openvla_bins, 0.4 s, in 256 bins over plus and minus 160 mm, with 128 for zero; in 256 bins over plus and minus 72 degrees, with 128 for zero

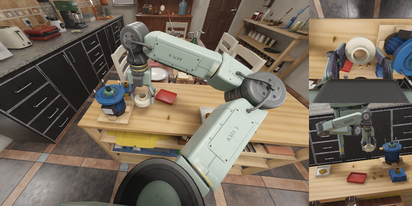R -55 -23 481, 0 69 72, -100 -7 7, 76. Base. Head 5 47. Camera 490, 0 -68 -73

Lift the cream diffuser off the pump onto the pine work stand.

156 183 177 128 128 128 142 128 128 128 128 128
